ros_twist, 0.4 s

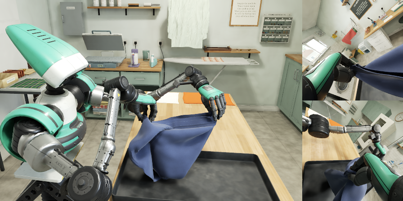R 388 -6 450, 13 14 -98, 66 73 19, 2, tips 15 33 124, 21 49 125, 1 52 127, -13 48 122, -28 49 109. L 665 35 446, 29 -28 -91, -37 85 -38, 0, tips 17 -45 122, 21 -58 127, 4 -53 126, -13 -47 122, -28 -49 109. Base. Camera 484 -904 879, -8 93 -37, 100 8 0

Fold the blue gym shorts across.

right_twist: {linear: {x: -0.042, y: 0.043, z: 0.122}, angular: {x: 0.10, y: -0.10, z: -0.09}}
right_gripper: {position: 0.000}
right_thumb: {thumb_x: 0.000, thumb_y: 0.000, thumb_z: 0.000}
right_index: {index_x: 0.000, index_y: 0.000, index_z: 0.000}
right_middle: {middle_x: 0.000, middle_y: 0.000, middle_z: 0.000}
right_ring: {ring_x: 0.000, ring_y: 0.000, ring_z: 0.000}
right_little: {little_x: 0.000, little_y: 0.000, little_z: 0.000}
left_twist: {linear: {x: -0.024, y: -0.008, z: 0.125}, angular: {x: -0.11, y: 0.04, z: 0.07}}
left_gripper: {position: 0.000}
left_thumb: {thumb_x: 0.000, thumb_y: 0.000, thumb_z: 0.000}
left_index: {index_x: 0.000, index_y: 0.000, index_z: 0.000}
left_middle: {middle_x: 0.000, middle_y: 0.000, middle_z: 0.000}
left_ring: {ring_x: 0.000, ring_y: 0.000, ring_z: 0.000}
left_little: {little_x: 0.000, little_y: 0.000, little_z: 0.000}
cmd_vel: {linear: {x: 0.000, y: 0.000}, angular: {z: 0.000}}
